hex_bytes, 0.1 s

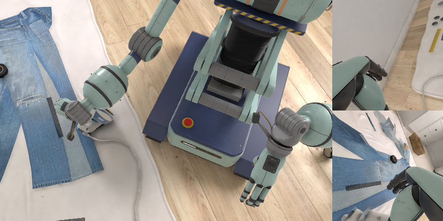R -256 1094 583, 19 94 29, -88 4 46, 88, tips 15 -5 124, 21 98 126, 4 98 125, -12 99 122. L 319 868 274, 0 100 0, 38 0 92, 96, tips 15 12 123, 21 -106 124, 4 -106 125, -13 -107 122. Camera 1347, 8 87 49, 100 -9 0

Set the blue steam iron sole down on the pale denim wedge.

8008008008008008001668008008008008008008008008008008008007F97F680F800800800000800800800800800800800800800800800800
